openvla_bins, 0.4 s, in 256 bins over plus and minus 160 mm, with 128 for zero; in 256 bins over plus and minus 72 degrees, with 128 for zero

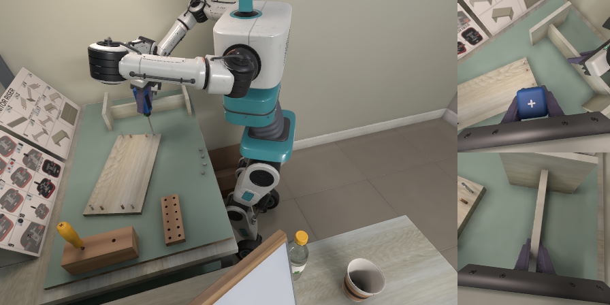R -414 -224 1321, -30 75 59, -27 -66 70, 16. L -351 -189 1063, -27 65 71, 23 -68 70, 42. Base. Camera 1534, -4 -72 -69

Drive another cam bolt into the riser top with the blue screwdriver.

128 128 128 128 128 128 0 127 129 129 128 128 128 64 128 128 128
